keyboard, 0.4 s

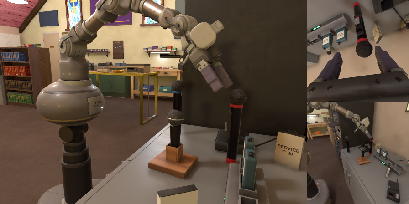R 207 73 612, 49 79 -38, 61 0 79, 78. Camera 233, 0 20 98, 100 -1 0

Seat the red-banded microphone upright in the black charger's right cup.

> d6 r2 w2
